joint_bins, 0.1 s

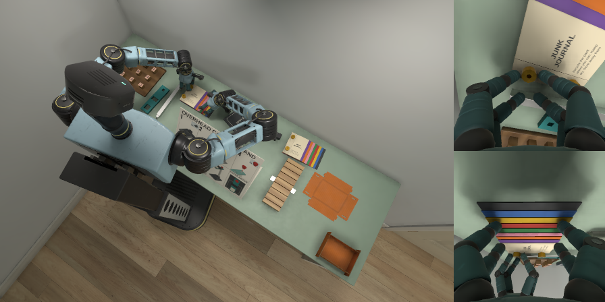R joints 73 43 -114 95 -84 25 54, 453 -74 790, 13 56 -82, -98 21 0, 76, tips 19 -46 131, 19 46 131, -19 46 131, -19 -46 131. L joints 77 10 -110 62 -94 69 -119, 515 65 796, -1 8 -100, -100 -8 0, 24, tips 19 20 131, 19 -21 131, -19 -14 129, -19 14 129. Torso joints 728. Base. Camera -109 -419 2009, 27 12 -95, 35 -94 -2

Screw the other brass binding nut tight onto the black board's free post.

128 128 128 128 128 128 128 140 128 128 128 128 128 128 128 128 128 128 128 128 127 128 130 127 130 129 170 58 128 128 128 128 128 128 128 128 128 128 128 128 128 128 128 128
